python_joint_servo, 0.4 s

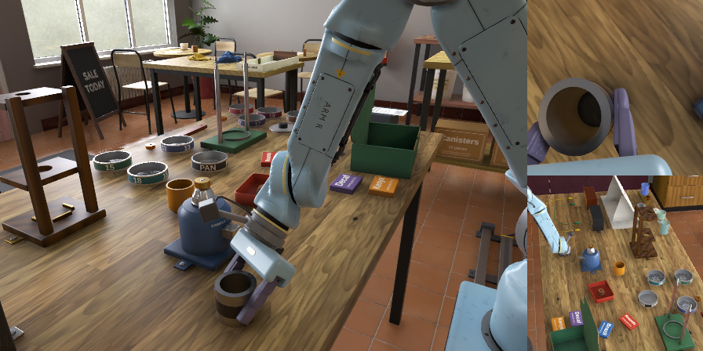R joints -32 30 -21 133 95 49 19, 474 208 25, 30 60 -74, 89 -45 0, 57. Torso joints 409. Camera 181 581 401, 48 -79 -39, -86 -52 -1
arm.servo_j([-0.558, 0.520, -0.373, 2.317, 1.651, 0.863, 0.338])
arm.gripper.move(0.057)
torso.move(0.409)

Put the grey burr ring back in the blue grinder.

arm.servo_j([-0.570, 0.366, -0.384, 2.273, 1.423, 0.782, 0.639])
arm.gripper.move(0.049)
